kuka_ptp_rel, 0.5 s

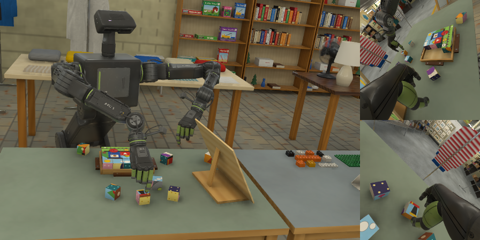R joints 100 15 -120 64 73 -52 71, 674 -117 71, 1 -1 -100, 99 -16 1, 33, tips 15 14 125, 15 80 125, 7 43 74, -10 40 66, -21 39 59. L joints 106 64 -113 112 112 -46 -30, 434 203 106, -1 -1 -100, -39 92 0, 34, tips 15 -13 125, 15 -80 125, 6 -43 74, -10 -41 66, -21 -39 60. Torso joints 321. Base. Camera 1723 -720 742, -78 54 -33, 53 84 11

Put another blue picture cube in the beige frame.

R: PTP_REL {A1 -0.07, A2 -0.07, A3 0.06, A4 -0.26, A5 0.11, A6 0.03, A7 -0.22}
R: GRIP(33.4)
L: PTP_REL {A1 -0.09, A2 -3.42, A3 -1.81, A4 -1.90, A5 2.95, A6 1.27, A7 -0.27}
L: GRIP(33.9)
